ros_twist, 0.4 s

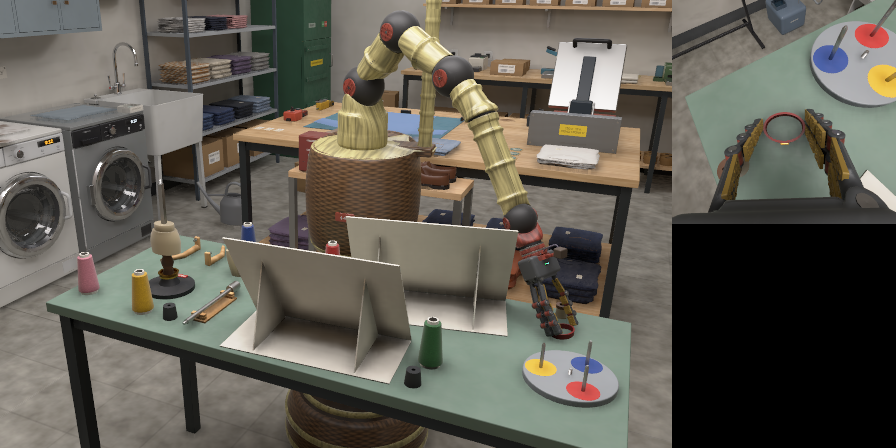R 436 651 29, 32 47 -82, 82 -57 -1, 68. Base. Camera 1934 560 805, -89 -30 -35, -32 95 1

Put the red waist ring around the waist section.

twist: {linear: {x: 0.001, y: 0.002, z: 0.041}, angular: {x: 0.00, y: 0.00, z: 0.00}}
gripper: {position: 0.057}
cmd_vel: {linear: {x: 0.000, y: 0.000}, angular: {z: 0.000}}
